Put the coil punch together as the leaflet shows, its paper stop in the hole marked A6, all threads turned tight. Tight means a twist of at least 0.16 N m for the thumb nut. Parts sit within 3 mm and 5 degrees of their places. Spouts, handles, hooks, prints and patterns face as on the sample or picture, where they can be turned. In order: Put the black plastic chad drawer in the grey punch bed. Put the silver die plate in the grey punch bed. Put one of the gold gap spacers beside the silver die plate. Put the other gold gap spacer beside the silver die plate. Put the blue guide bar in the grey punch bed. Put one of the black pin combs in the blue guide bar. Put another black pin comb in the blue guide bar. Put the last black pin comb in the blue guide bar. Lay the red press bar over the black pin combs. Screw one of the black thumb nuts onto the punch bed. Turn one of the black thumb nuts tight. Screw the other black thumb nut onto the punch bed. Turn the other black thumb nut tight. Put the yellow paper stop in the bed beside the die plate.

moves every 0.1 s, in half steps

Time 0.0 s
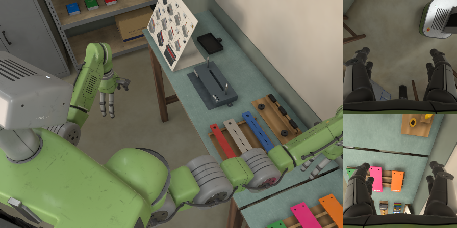C552 R609754385500600501587500549126t518426647i518574647m482574647r482426647e539703352 L419747461501600501471501404126t518574647i518426647m482426647r482574647e390707392

R496496498 L497498499
R492496510501496497500 L498500489503502498500
R487494528500490493500 L501504476508504497500
R478492550502480489500e490510514 L501506466512504497500e491540461
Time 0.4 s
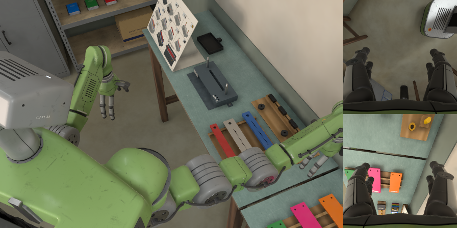C552 R608753389503600501585497553126t518426647i518574647m482574647r482426647e538704353 L420747458502600504469505405126t518574647i518426647m482426647r482574647e390709389

R471486569502474484500e471520533 L502506463514506496500e489548457
R461488580502468482500 L503506460514506493500e485544452
R453490586502466482500e476528523 L503508460513506494500e485540452
R449490586502466482500e456530536 L504506462513506494500
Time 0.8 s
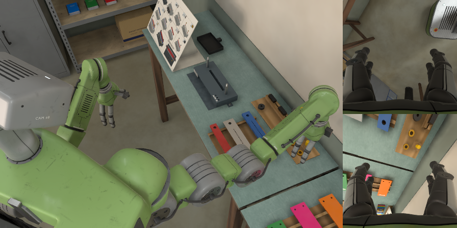C552 R602752403512599504572488568126t518426647i518574647m482574647r482426647e531710360 L421748452507599514466515407126t518574647i518426647m482426647r482574647e387719379

R443490585502466482500 L503506460514506496500
R437498579501466483500 L503508460514506496500
R435492576502466482500 L504504462516506495500
R427496571503466483500 L503508460513506494500
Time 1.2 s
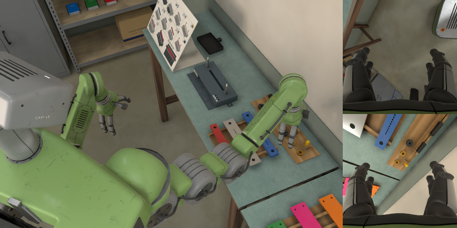C552 R588750423525596511548478585126t518426647i518574647m482574647r482426647e521717366 L422750443511596525462528412126t518574647i518426647m482426647r482574647e383726369

R421496569503464483500 L503506460513506494500
R415500563502464484500 L503506460513506494500
R410502556501466483500 L502508463514506496500
R407502551501466483500 L504508462514506496500
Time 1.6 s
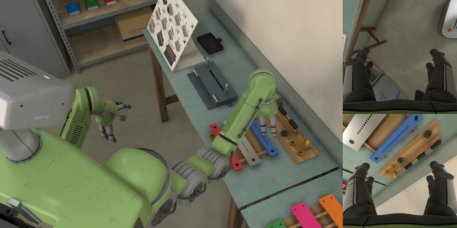C552 R571750436533593519522473594126t518426647i518574647m482574647r482426647e509725369 L423751436516593534460538417126t518574647i518426647m482426647r482574647e378731359

R404504546502466484500 L503508460513506494500
R400504541502464484500 L503506460513506494500
R398506533502464484500 L504506462514506496500
R394506524500464486500 L503506465514506496500
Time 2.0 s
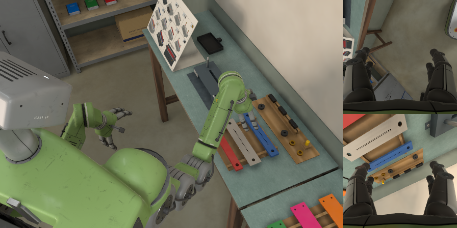C552 R553751444537589528498471596126t518426647i518574647m482574647r482426647e496733368 L424752429520589542458546422126t518574647i518426647m482426647r482574647e371735350

R393508515500466486500 L504506466511506495500
R393508508500466486500 L502504475509504496500
R393510501500464486500e469520482 L502502484505502497500e486514490
R393508493500464486500e447536458 L500500493502502499500e497514499
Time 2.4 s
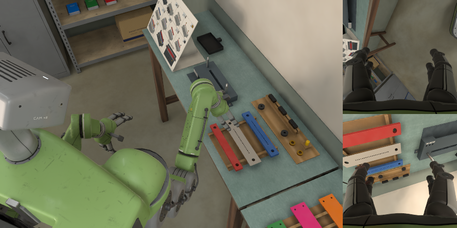C552 R528753446537585538467473591126t518426647i518574647m482574647r482426647e484741362 L425753424524585547457553427126t518574647i518426647m482426647r482574647e365737345

R392512485502464484500
R394510476502466484500 L499500498500500500500
R397508470500466486500
R401506462497464485500
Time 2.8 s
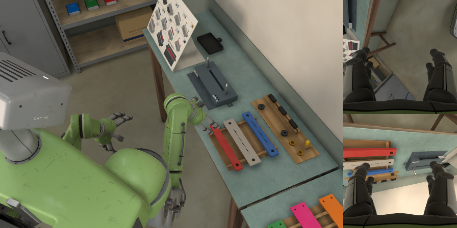C552 R506755442536580548443478579126t518426647i518574647m482574647r482426647e474748351 L425753424524585547457553427126t518574647i518426647m482426647r482574647e365738345

R406506454497464485500
R410504446498464487500
R415502439500466486500
R421500434499466484500
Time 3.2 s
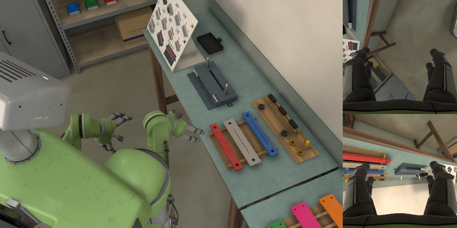C552 R489756432532577555425485564126t518426647i518574647m482574647r482426647e468753335 L425753424524585547457553427126t518574647i518426647m482426647r482574647e365738345

R428498430496464483500
R434496428496466486500
R442494430498468487500e509496422
R459494448493462478500
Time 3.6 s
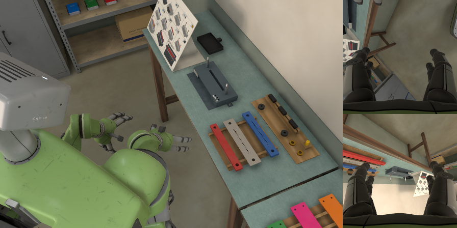C552 R474754417526574562409498541126t518426647i518574647m482574647r482426647e468754318 L425753424524585547457553427126t518574647i518426647m482426647r482574647e365738345

R482498476486452464500
R497500495480440451500
R501502502476432444500
R500500500474426438500
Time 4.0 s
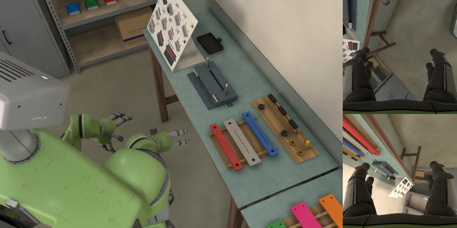C552 R473754415525574562406534497126t518426647i518574647m482574647r482426647e469753315 L425753424524585547457553427126t518574647i518426647m482426647r482574647e365738345

R500500500473424436500
R499498498475424435500
R501498497476424437500
R501500497476424437500
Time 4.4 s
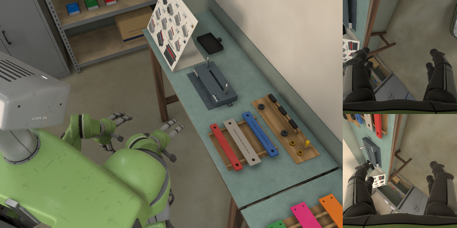C552 R473754415525574562440562450126t518426647i518574647m482574647r482426647e469752315 L425753424524585547457553427126t518574647i518426647m482426647r482574647e365738345

R502500499473426436500
R500498500475426435500
R500498500476424437500
R499500498473422436500
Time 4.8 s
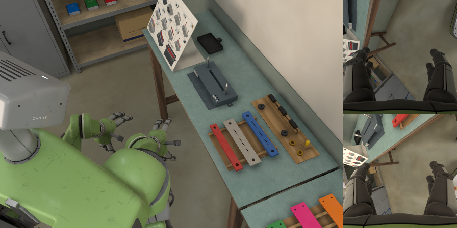C552 R473754415525574562515560422126t518426647i518574647m482574647r482426647e469752314 L425753424524585547457553427126t518574647i518426647m482426647r482574647e365738345

R499498498475424435500
R499500498476424437500
R501500497476424437500
R500498500476430442500
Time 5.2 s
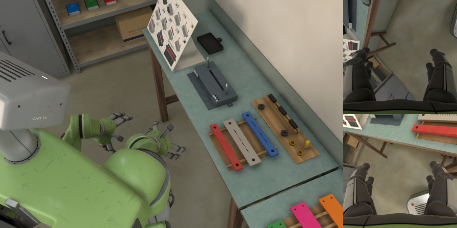C552 R473754415525574562575526439126t518426647i518574647m482574647r482426647e469751314 L425753424524585547457553427126t518574647i518426647m482426647r482574647e365738345

R499500498479440449500
R499500498486456464500
R499500498490472478500
R502500499495486489500
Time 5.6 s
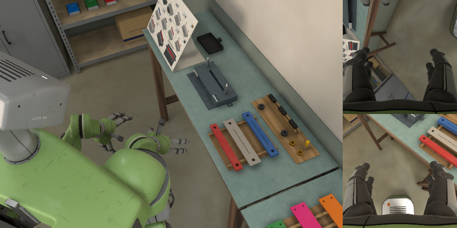C552 R473755415525575562592502460126t518426647i518574647m482574647r482426647e469750313 L425753424524585547457553427126t518574647i518426647m482426647r482574647e365738345

R502498499
hold
hold
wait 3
B502501498
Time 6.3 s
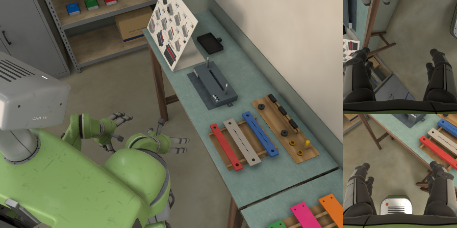C552 R473754415525574562593500462126t518426647i518574647m482574647r482426647e469750313 L425753424524585547457553427126t518574647i518426647m482426647r482574647e365738345

B507505493
B513510485
B520515477
B528520469
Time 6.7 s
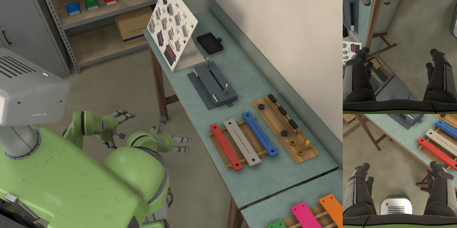C552 R475754416527574561591501459126t518426647i518574647m482574647r482426647e467750317 L427753427526585547455553428126t518574647i518426647m482426647r482574647e365738352

B535525463
B540528456
R499502506 B545531451
B550534445
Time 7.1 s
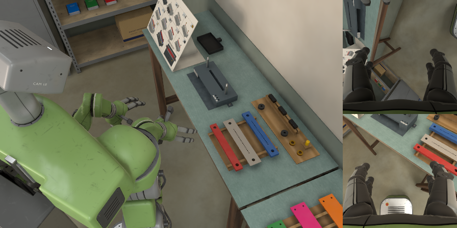C552 R481754428534574558586500449126t518426647i518574647m482574647r482426647e463750330 L435753443531585543447553434126t518574647i518426647m482426647r482574647e365738377

B554537441
B557538437
B560540436
B561541434
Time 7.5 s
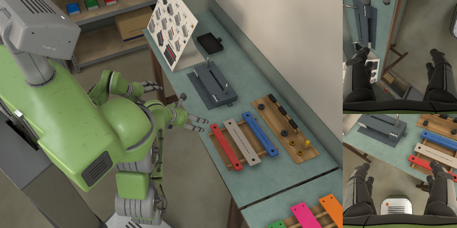C552 R496754443544574550575500433126t518426647i518574647m482574647r482426647e459750349 L454753468539585536435553445126t518574647i518426647m482426647r482574647e371738413

B562541433
B561540434
B560540435
B558539437
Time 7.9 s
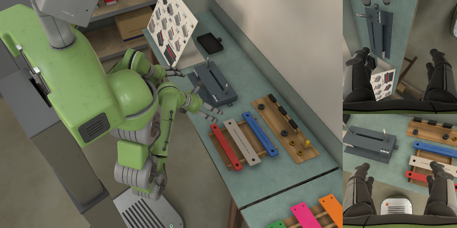C552 R513754456553575540561500420126t518426647i518574647m482574647r482426647e458750370 L476753488545585528426553459126t518574647i518426647m482426647r482574647e385738450

B555537440
B551534445
B547532448
B542529454
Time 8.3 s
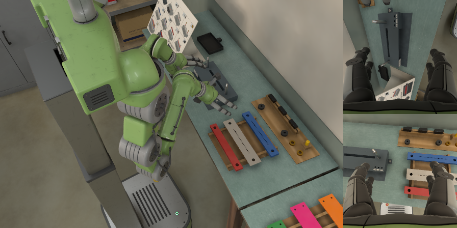C552 R530755464559575531547500412126t518426647i518574647m482574647r482426647e462750388 L499754501549585520420553471126t518574647i518426647m482426647r482574647e402738479

B535525461
B529521468
B523517474
B516512482
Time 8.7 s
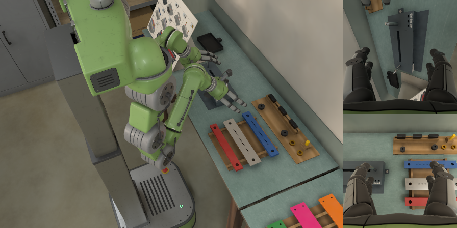C552 R540755467562575525538500407126t518426647i518574647m482574647r482426647e465750398 L513754508550585515418553479126t518574647i518426647m482426647r482574647e414738495

L497498495 B509506490
hold
hold
hold
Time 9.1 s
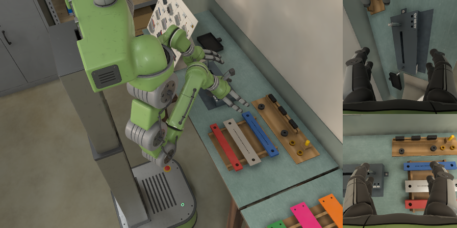C552 R542754467562575524536500407126t518426647i518574647m482574647r482426647e465750400 L516753508551585515417553481126t518574647i518426647m482426647r482574647e416738497

hold
hold
hold
Rt500505500i500495500m500495500r500505500 Lt500495500i500505500m500505500r500495500
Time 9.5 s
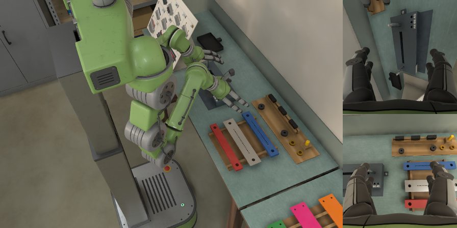C552 R542754467562574524536500407126t518426647i518574647m482574647r482426647e465750400 L516753508551585515417553481126t518574647i518426647m482426647r482574647e417738497

Rt500510500i500490500m500490500r500510500 Lt500489500i500511500m500511500r500489500
Rt500511500i500489500m500489500r500511500 Lt500494501i500504501m500504501r500496501
Rt500510500i500489500m500489500r500511500 Lt500489503i500517504m500517504r500483504
Rt500507500i500489500m500489500r500511500 Lt500500499i500502500m500502500r500498500
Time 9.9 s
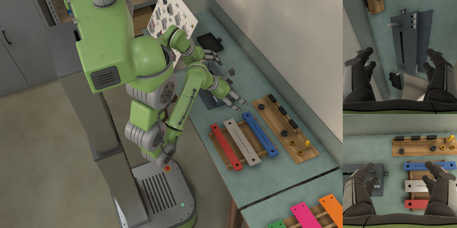C552 R542754467562574524536500407107t518438647i518561647m482561647r482439647e465750400 L516753508551585515417553481113t518564648i518435648m482435648r482565648e417738497

Rt500506500i500489500m500489500r500511500
Rt500505500i500489500m500489500r500511500 Lt500502498i500497497m500497497r500503497
Rt500506500i500489500m500489500r500511500 Lt500497501i500504500m500504500r500496500
Rt500507500i500489500m500489500r500511500 Lt500482503i500524502m500524502r500476502
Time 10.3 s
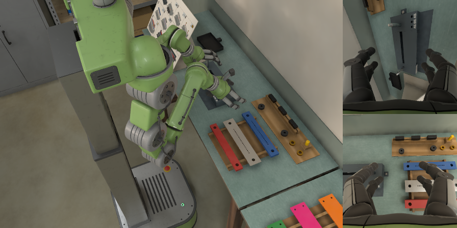C552 R542754467562574524536500407089t518445647i518550647m482550647r482450647e465750400 L516753508551585515417553481110t518564647i518438647m482438647r482562647e417738497

Rt500508500i500496500m500496500r500504500 Lt500499500i500499500m500499500r500501500
Rt500509500i500496500m500496500r500504500 Li500494498m500494498r500506498
Rt500509500i500496500m500496500r500504500
Rt500499499i500496499m500496499r500504499 Lt500503499
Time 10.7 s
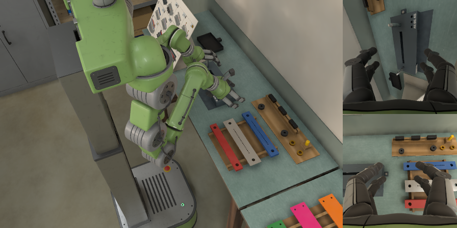C552 R542754467562574524536500407071t518455647i518542647m482542647r482458647e465750400 L516753508551585515417553481103t518561647i518442648m482442648r482558648e417738497

Rt500508499i500481497m500481497r500519497
Rt500504500i500499500m500499500r500501500 Li500499500m500499500r500501500
Rt500510499i500490499m500490499r500510499
Rt500500501i500508501m500508501r500492501
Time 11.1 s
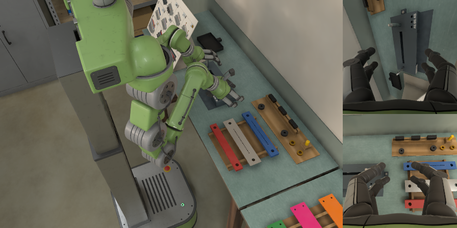C552 R542754467562574524536500407055t518463646i518533646m482533646r482467646e465750400 L516753508551585515417553481108t518562647i518438646m482438646r482562646e417738497

Rt500498500
hold
hold
hold
hold
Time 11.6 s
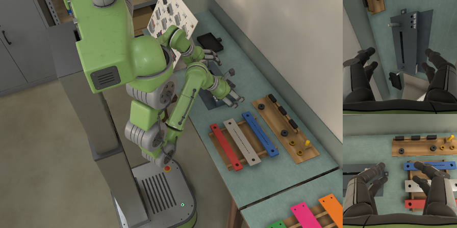C552 R542754467562574524536500407062t518461646i518539647m482539647r482461647e465750400 L516753508551585515417553481108t518562647i518438646m482438646r482562646e417738497

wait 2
L498500498
R498500498
hold
L498498500
R498498500
L500498502
R499502494504506501500 L505498519501498504500
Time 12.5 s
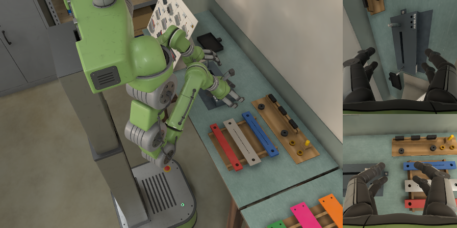C552 R542754467562574524536500407062t518461646i518539647m482539647r482461647e465750400 L515753508551585515417553481108t518562647i518438646m482438646r482562646e417738497

R499506486506514501500 L511498541504494511500
R498510477509522504500 L523498565507492519500
R499514471513528504500 L529498585509490526500
R500518467515532505500 L533498597511488528500
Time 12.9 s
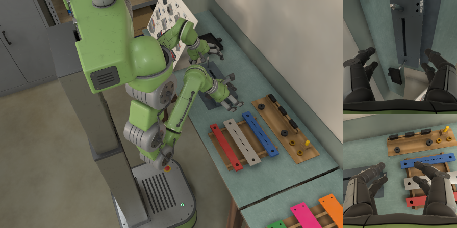C552 R542756464563574521525506403062t518461646i518539647m482539647r482461647e463750397 L518753518542589519413545479108t518562647i518438647m482438647r482562646e429736497

R500516467515534505500 L534502602513486529500
R498516467515534505500 L534506604513486529500
R498516465515534505500 L534510604511486528500
R498516465515534505500 L534514604511486528500
